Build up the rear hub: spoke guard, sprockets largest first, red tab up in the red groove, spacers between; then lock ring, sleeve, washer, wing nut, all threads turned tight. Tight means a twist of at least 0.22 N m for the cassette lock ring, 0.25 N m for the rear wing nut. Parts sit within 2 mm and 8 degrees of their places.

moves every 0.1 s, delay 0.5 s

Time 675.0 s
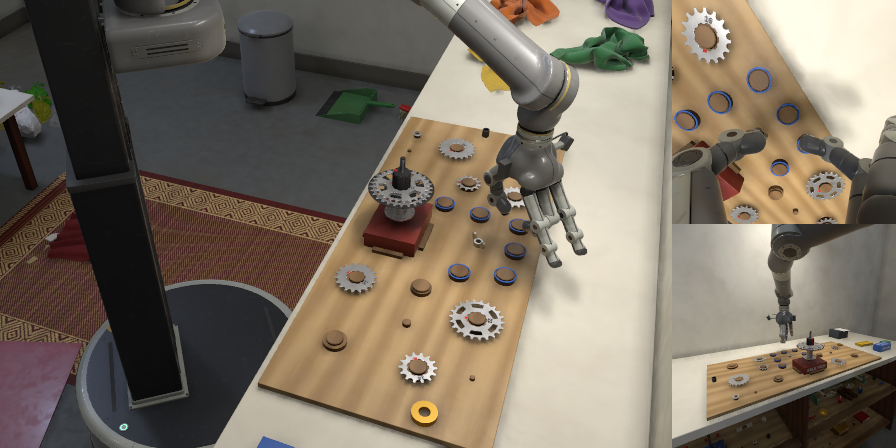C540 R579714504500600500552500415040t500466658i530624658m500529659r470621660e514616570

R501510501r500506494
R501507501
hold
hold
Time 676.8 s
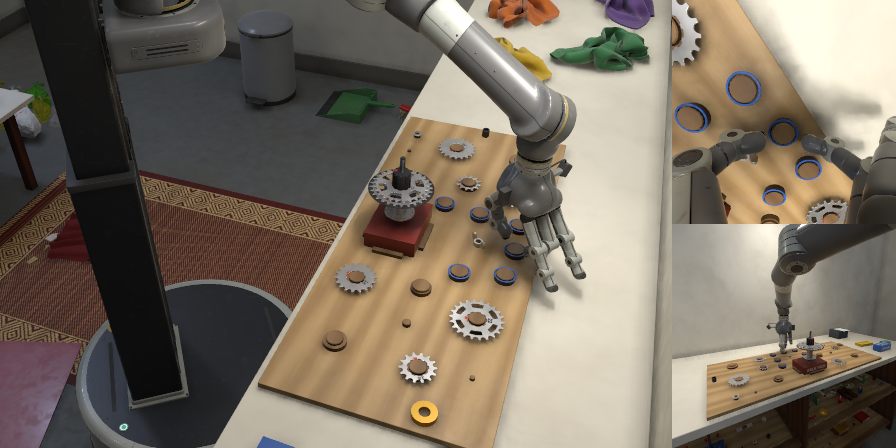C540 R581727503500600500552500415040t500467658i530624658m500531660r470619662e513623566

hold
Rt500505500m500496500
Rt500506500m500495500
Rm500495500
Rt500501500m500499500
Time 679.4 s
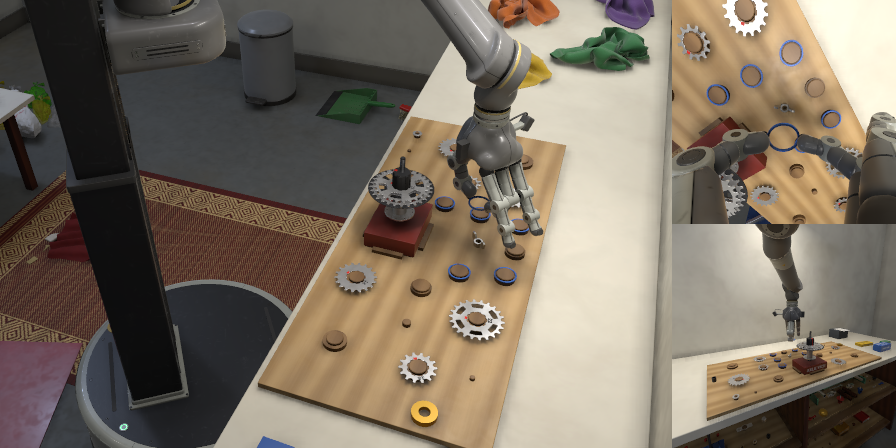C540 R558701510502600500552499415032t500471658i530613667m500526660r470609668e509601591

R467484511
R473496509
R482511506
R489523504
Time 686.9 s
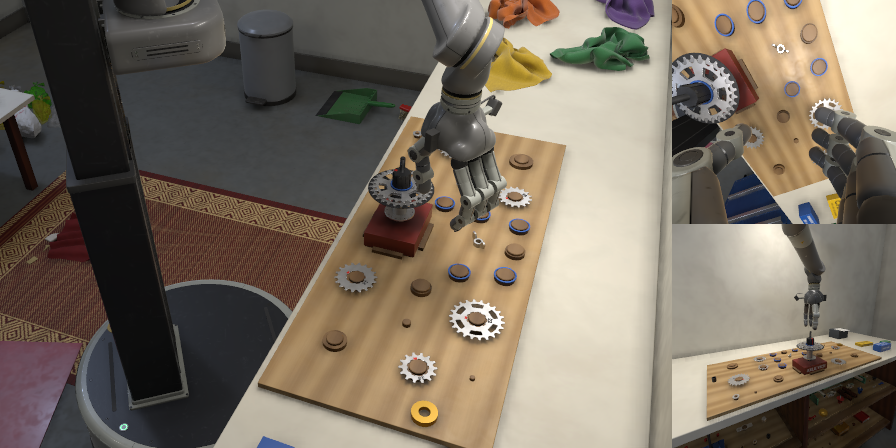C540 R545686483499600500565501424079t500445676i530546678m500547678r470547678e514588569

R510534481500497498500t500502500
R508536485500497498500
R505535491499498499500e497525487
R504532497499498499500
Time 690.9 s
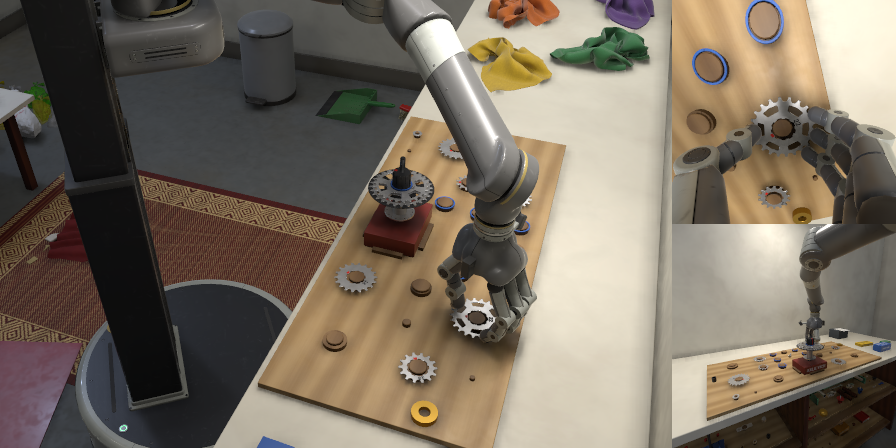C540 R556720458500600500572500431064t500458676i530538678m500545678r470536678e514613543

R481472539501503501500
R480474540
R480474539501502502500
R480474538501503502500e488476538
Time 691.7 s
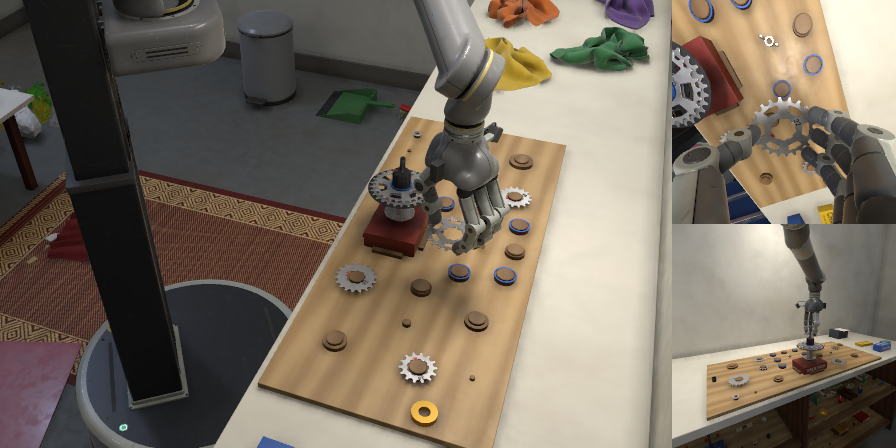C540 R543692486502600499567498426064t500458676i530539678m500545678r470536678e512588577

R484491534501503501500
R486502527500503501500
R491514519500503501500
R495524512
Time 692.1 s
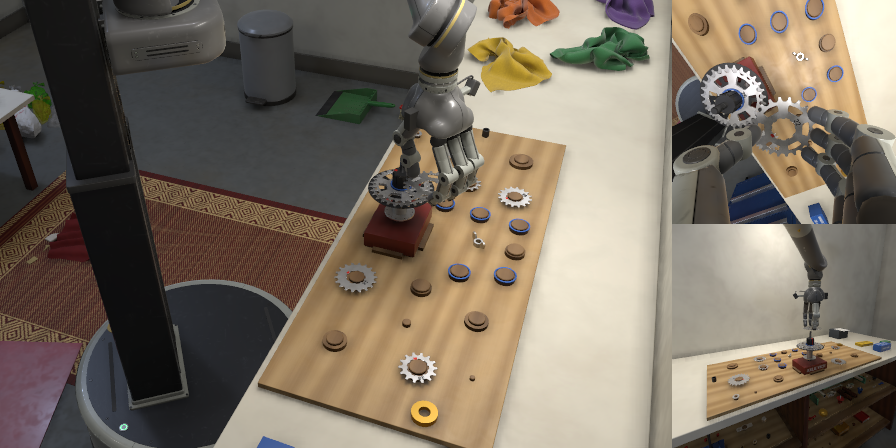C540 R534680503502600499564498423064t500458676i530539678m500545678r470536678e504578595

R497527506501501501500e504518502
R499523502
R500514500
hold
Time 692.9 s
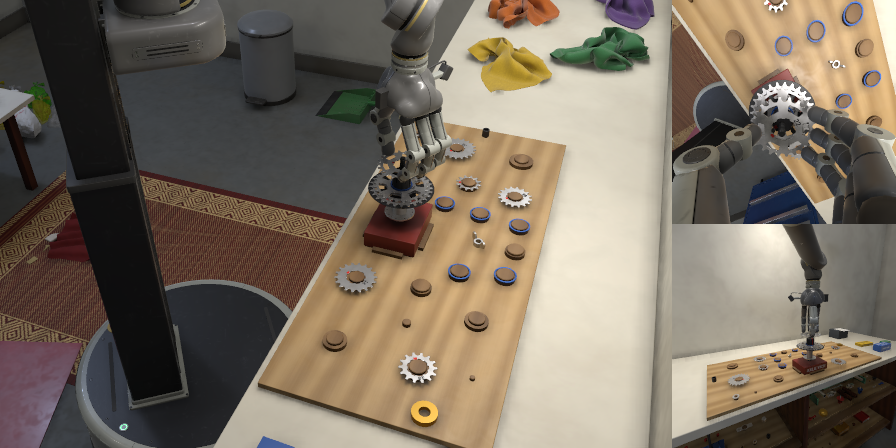C540 R527687519500600500559500420064t500458676i530539678m500545678r470536678e499583607

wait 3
R500501502500501500500
R500502503500502500500
R500503502
R500503501
R500504500
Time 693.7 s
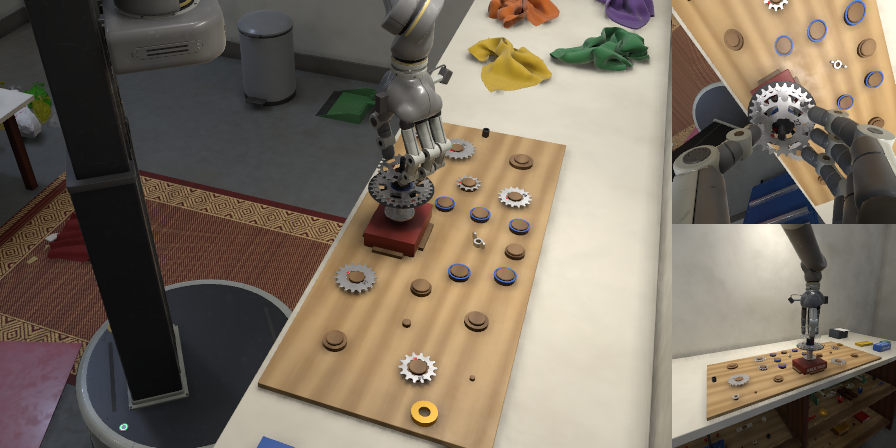C540 R527688519500600500559500420064t500458676i530539678m500545678r470536678e499583607

R500505500
R500506501
R500506501
hold
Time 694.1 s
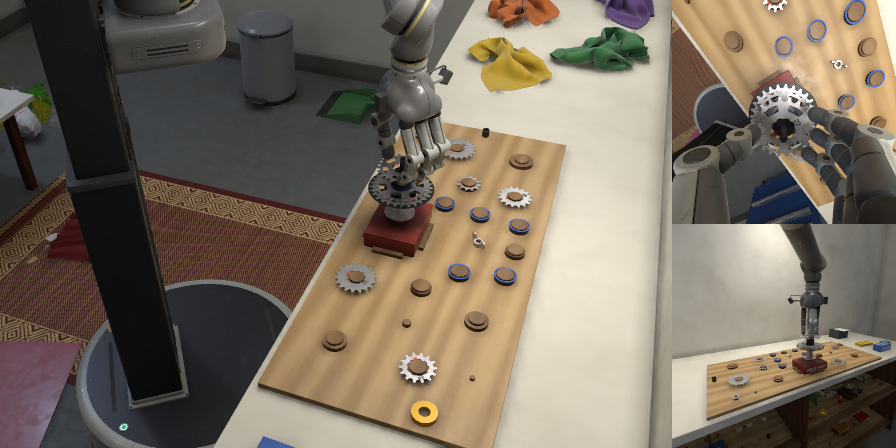C540 R527688520500600500558500419064t500458676i530539678m500545678r470536678e499583607

hold
hold
R500506501
R500511501
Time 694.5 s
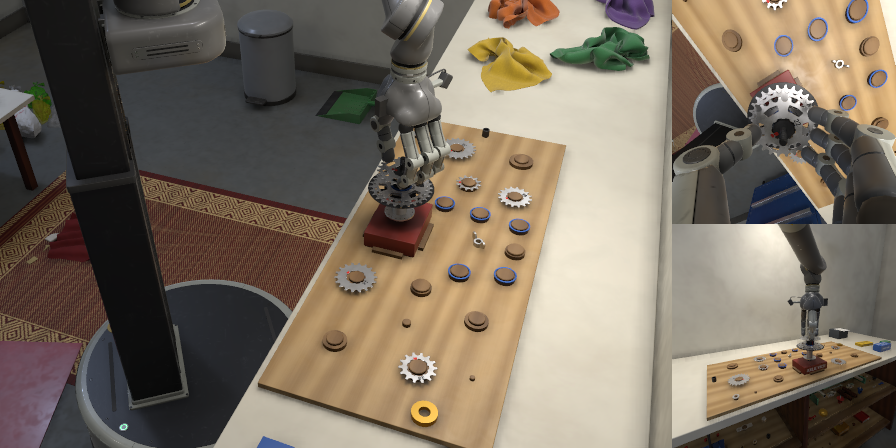C540 R527690520500600500558500419064t500458676i530539678m500545678r470536678e499585607

R501512501
R501511501
R500509501
R500506501
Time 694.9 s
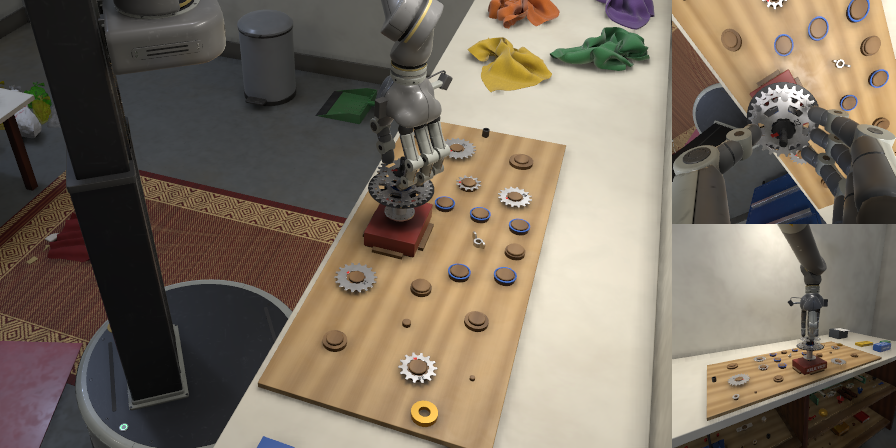C540 R526691520500600500558500419064t500458676i530539678m500545678r470536678e500585607

hold
hold
hold
Rt500508500i500498500m500498501r500500501
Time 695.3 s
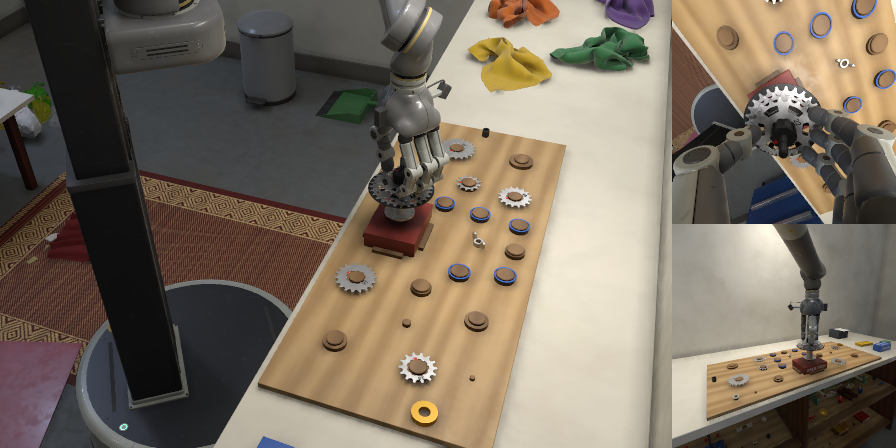C540 R526696520500600500558500419064t500458676i530539678m500545678r470536678e500588607

R501501501t500493504i500520503m500510503r500517504
Rt500471506i500554497m500522504r500556498
Rt500455502i500573486m500539501r500575486
Rt500455497i500560481m500537497r500563481
Rt500469494i500537481
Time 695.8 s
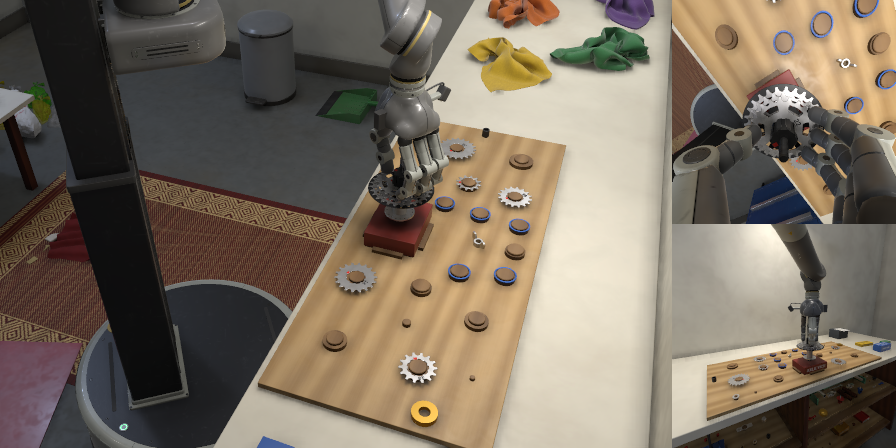C540 R526696520500600500558500419064t500458676i530539678m500545678r470536678e500588607

Ri500518488r500516489
Ri500511492m500503499r500511491
hold
R500499500t500506499m500491500
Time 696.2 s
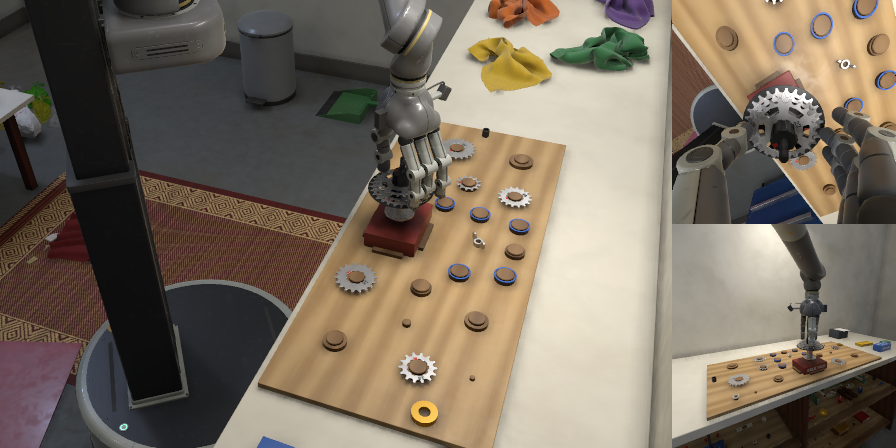C540 R527696520500600500558500419120t500430681i530596675m500574682r470596675e500589607

R500495500t500512500m500488500
R500491500m500488500e498496502
R500487500t500510500m500489500
R501484499t500508500m500489500
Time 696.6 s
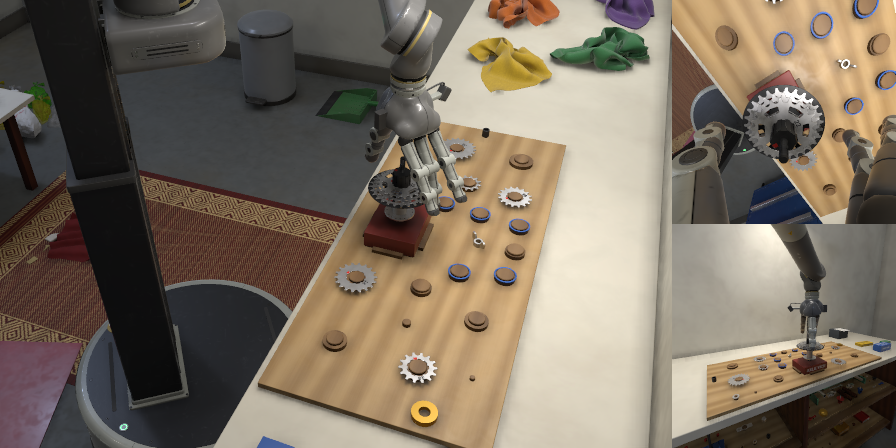C540 R527696520500600500558500419152t500409676i530624658m500590678r470621660e500588607

R502481497t500507500m500489500
R504481496t500506500m500489500
R506482494500499500500t500506499m500489500
R508484492t500507499m500489500
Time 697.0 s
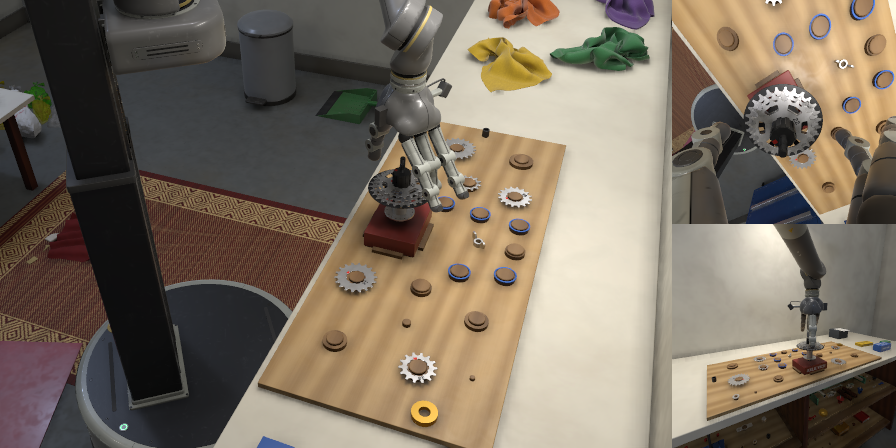C540 R527693520500600500558500419135t500419676i530624658m500578678r470624657e500586607

R509487489t500508499m500489500
R511489487t500509500m500488500e505498491
R512491486t500509500m500488497
R514494484t500509500m500488492
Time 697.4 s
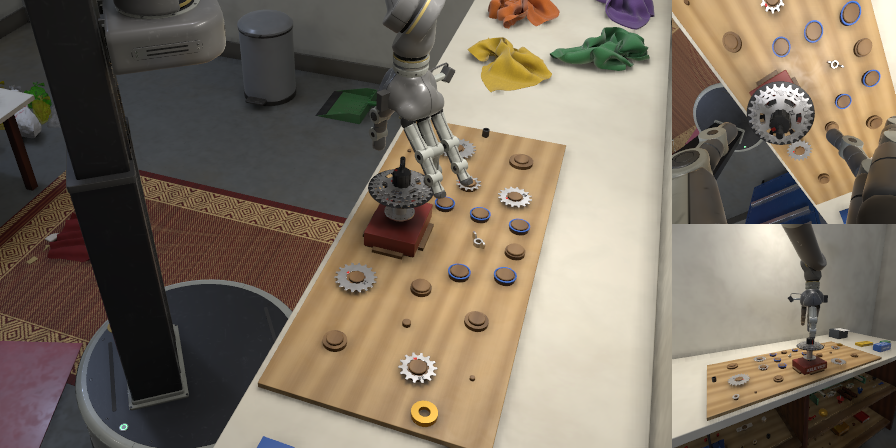C540 R528684518500600500558500419114t500427677i530624658m500564678r470624657e499580605

R516496481500499500500t500509500m500488486
R516499481t500509500m500488485
R516501482t500509500m500490489
R515504483t500511495m500497495
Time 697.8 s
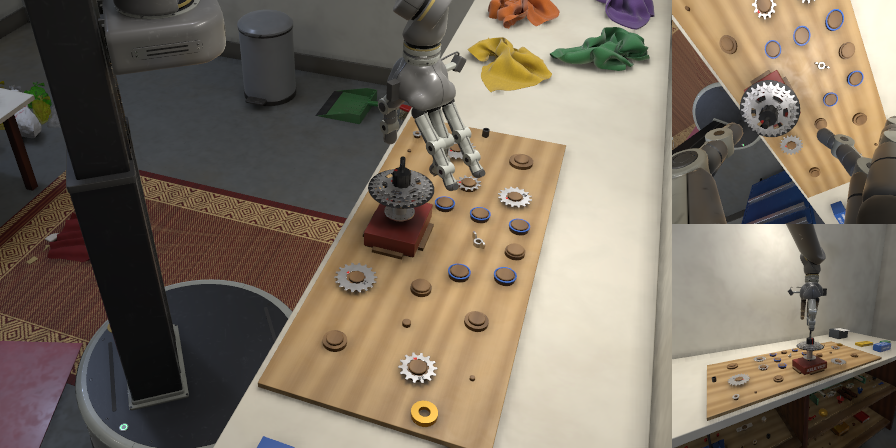C540 R532678513500600500559500419092t500435676i530624658m500551678r470624657e501578600

R513507484t500512490m500498498
R512510486499499499500t500512486e507511488
R511513487t500512486e507514489
R510516488t500508495m500498500e507514487
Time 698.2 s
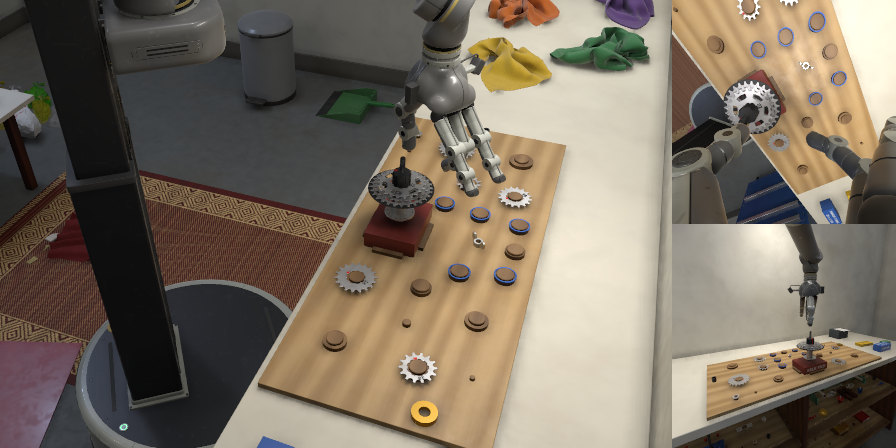C540 R539676504500600500559500420066t500445676i530624658m500535663r470624657e506579591

R510520489t500499504i500498502m500494499r500496504e507516486
R508522490t500497502i500501499m500499500r500501500
R507524492t500500496m500501500
R506524494500499500500t500503494
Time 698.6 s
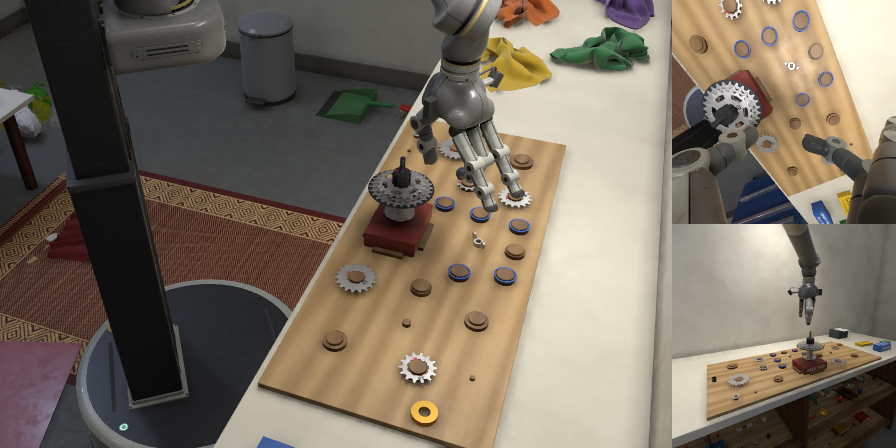C540 R545680497500600500560500420048t500460666i530624658m500532660r470624657e509583584

R505526495t500504496
R504526495t500499500i500501499m500498499r500501499
R503526496499500499500t500501499m500500501e502520497
R503526498t500501499i500502498r500502498
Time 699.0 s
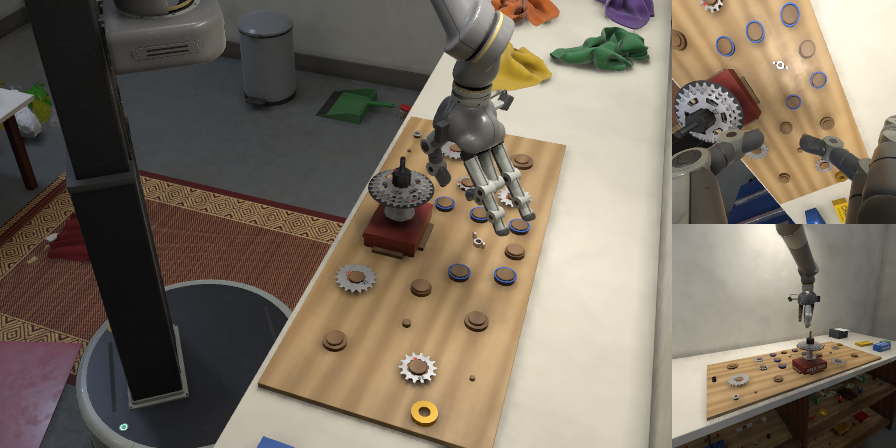C540 R549688492500600500560500420043t500463663i530623658m500528660r470624658e512591579

R502526499t500502499m500501501
R502526498
R501526498500499499500
R501525500r500503497
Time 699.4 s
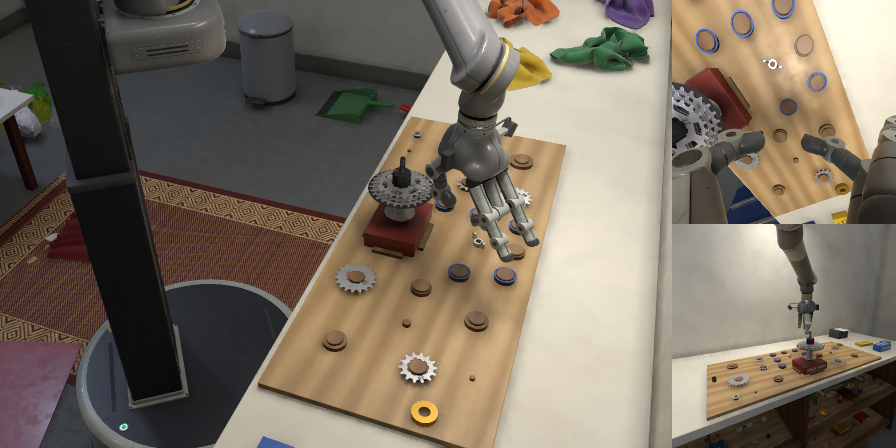C540 R551699490499600500561500421041t500465659i530623659m500530659r470623659e514599574

R500523500e500517497
R501520500
R500518500
R500514500
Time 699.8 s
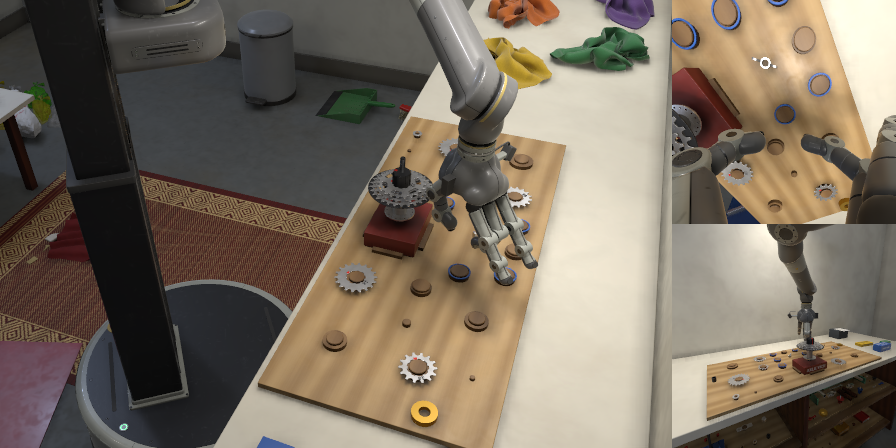C540 R552711489500600500561500421041t500467658i530623659m500530660r470623659e514606572

R500512501
R500508501
hold
R500501500
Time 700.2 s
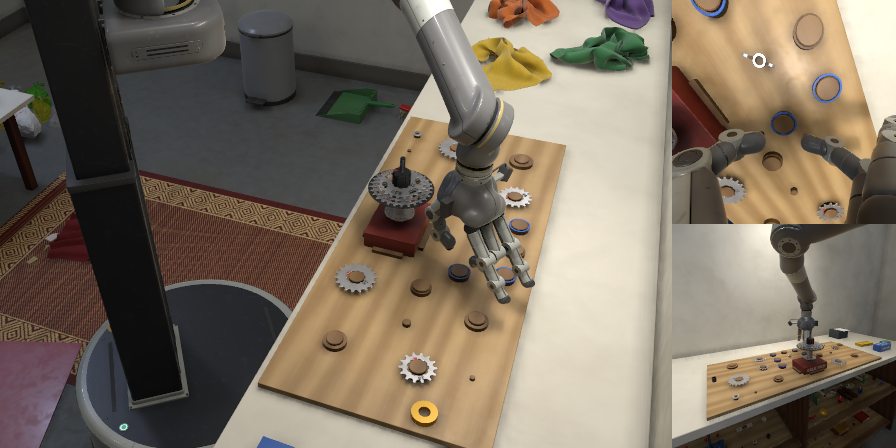C540 R552720488500600500562500421040t500467658i530623659m500530660r470622659e514612570

hold
hold
R500507500
R500512500500499501500
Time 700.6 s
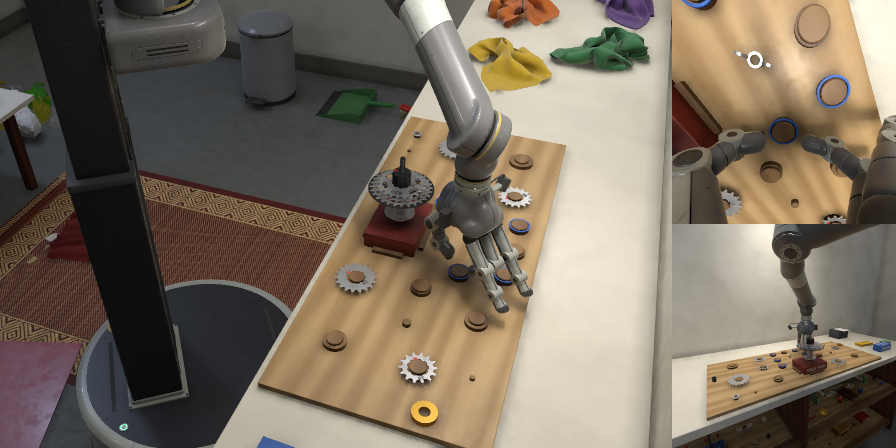C540 R552725488500600500562500421040t500467658i530623659m500530660r470622659e514614570

R500511501
R501508501
hold
R500502501
R500501501
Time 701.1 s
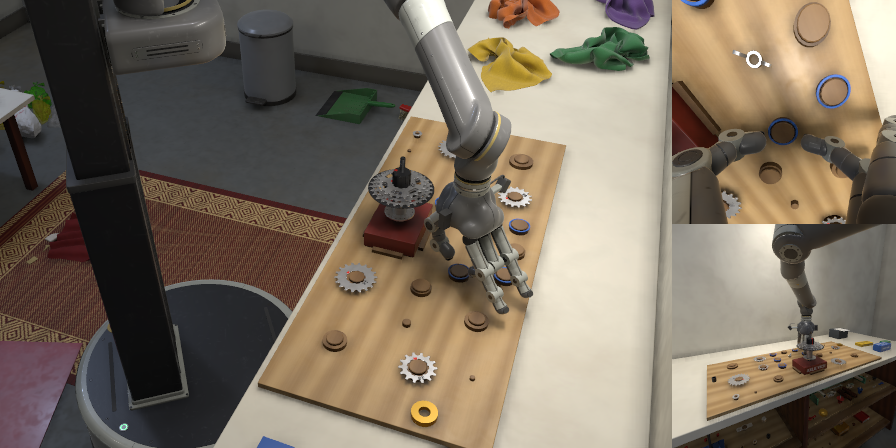C540 R552726488500600500562500421040t500467658i530623659m500530660r470622659e514615569

hold
Rt500505500i500502498m500495500r500502498
hold
Rt500505500m500495500
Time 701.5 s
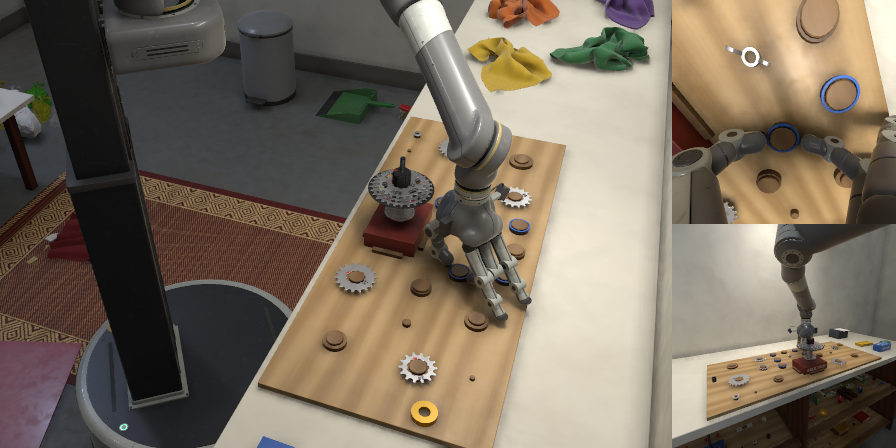C540 R552729488500600500562500422040t500467658i530623659m500530660r470622659e514617568

Rt500499500m500499499
Rt500500499i500502498m500496498r500502498
Rt500501499i500499501m500494497r500499500
Rt500503499i500497503r500497502
Ri500496503m500496499r500497502
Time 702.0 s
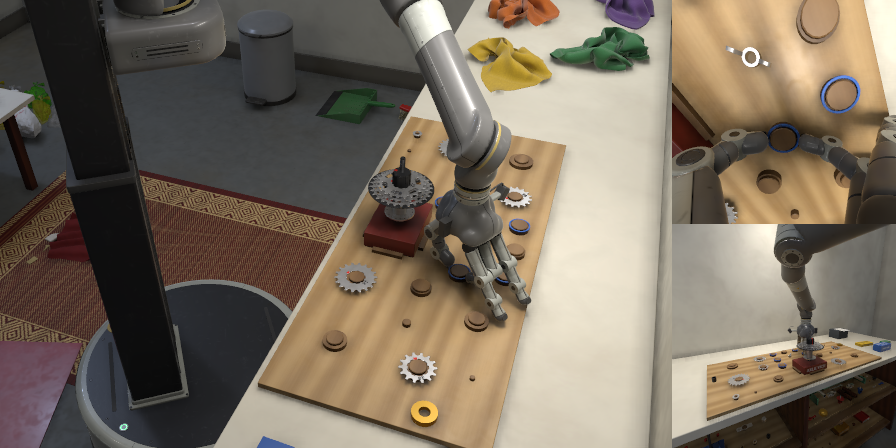C540 R552729488500600500562500422034t500470658i530622659m500527661r470621660e514617568

R500500501i500496503
R500499500t500503499i500497502r500502498
R500498500t500504499i500495503m500496499
R500495500
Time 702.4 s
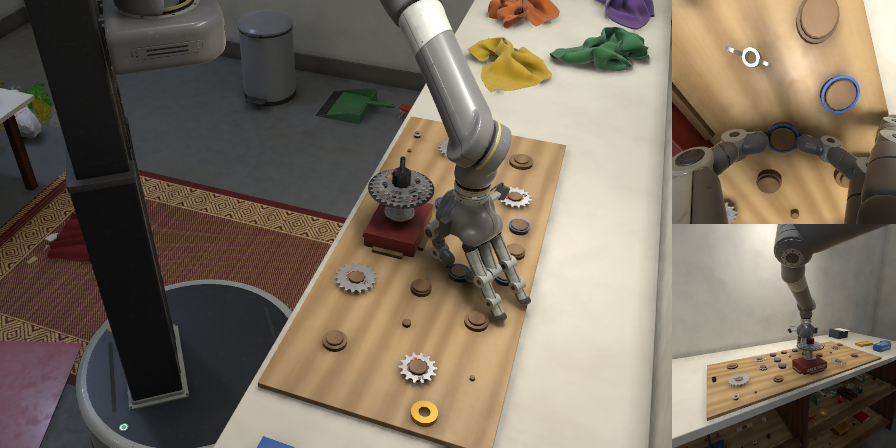C540 R552729488500600500562500422032t500470657i530620661m500525659r470617664e514616568

R500491501i500495504r500505496
R500482502i500496503m500495499r500505496e500489507
R498471503e500484511
R495461505i500499501
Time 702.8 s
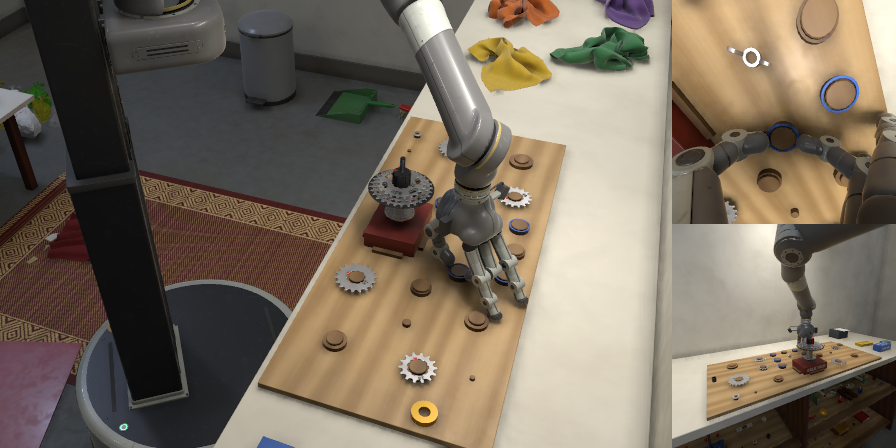C540 R552728488500600500562500422032t500470658i530615665m500525660r470611668e514616568

R492456510i500499500m500495498
R489455515
R485457520i500501499e492465527
R481460524500500501500i500500499e489468531
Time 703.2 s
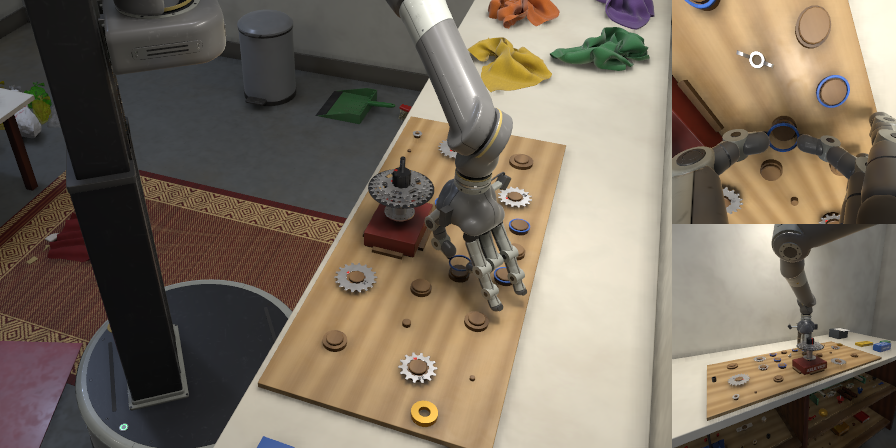C540 R552719489500600500562500422031t500471658i530610669m500525660r470610668e514611571

R479463527e486469533
R476466529e484469531
R476468530e481470532
R476474530e480475530
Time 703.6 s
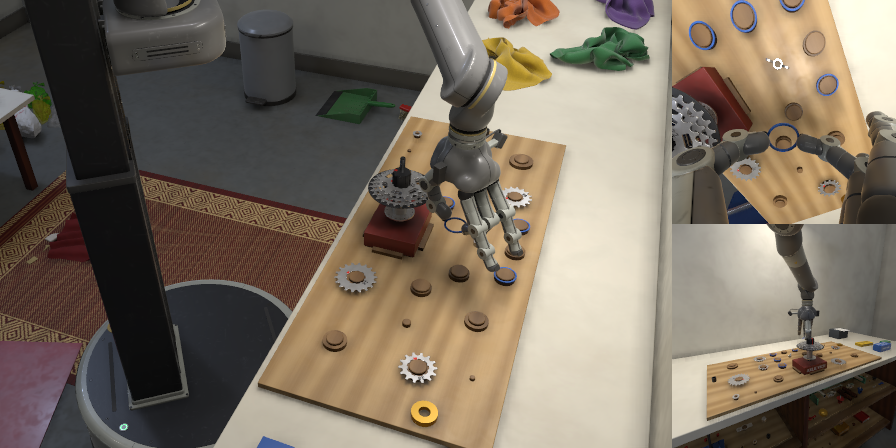C540 R547700495501600500562499422031t500471658i530609669m500525660r470610668e512595581

R478482528
R481495523
R486508518
R491521512
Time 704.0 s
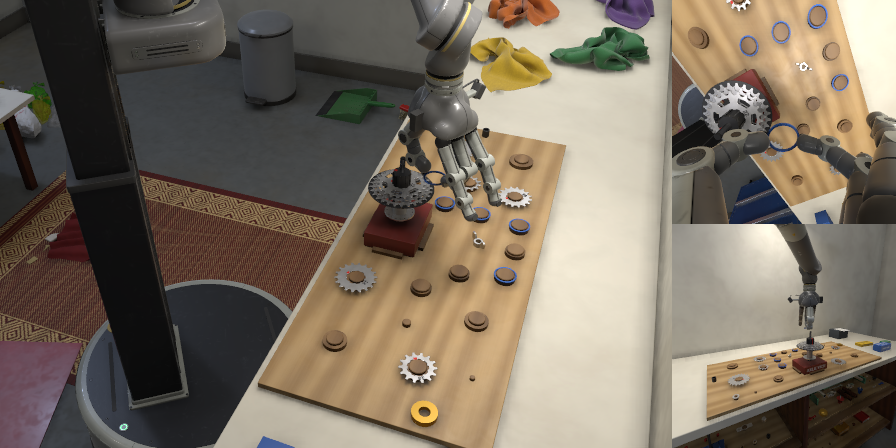C540 R537684507501600499562499422031t500471658i530608668m500525660r470610668e505582596

R495530508e502519507
R497530504
R499523501
R500513500
